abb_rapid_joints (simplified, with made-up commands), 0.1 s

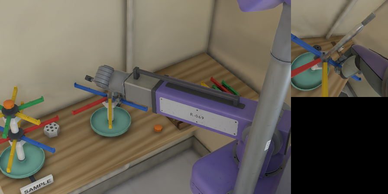R joints -26 84 89 -39 -87 93, 617 150 164, -1 -4 -100, 44 -90 3, 7, tips 15 37 121, 23 58 122, 7 59 122, -8 29 64, -17 31 57. Torso joints 660. Base. Camera -457 808 1297, 61 -44 -66, -56 -83 3
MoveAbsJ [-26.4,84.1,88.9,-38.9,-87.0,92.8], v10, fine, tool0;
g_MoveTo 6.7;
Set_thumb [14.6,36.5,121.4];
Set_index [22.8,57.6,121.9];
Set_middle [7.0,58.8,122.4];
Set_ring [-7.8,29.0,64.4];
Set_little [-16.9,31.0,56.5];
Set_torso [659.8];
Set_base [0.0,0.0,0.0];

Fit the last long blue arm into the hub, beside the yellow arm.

MoveAbsJ [-26.2,83.9,86.8,-39.1,-85.9,91.6], v100, fine, tool0;
g_MoveTo 0.0;
Set_thumb [16.4,56.0,113.1];
Set_index [21.4,49.1,119.3];
Set_middle [5.8,47.9,117.4];
Set_ring [-8.0,29.3,63.1];
Set_little [-16.3,30.5,58.0];
Set_base [0.0,-0.1,0.0];
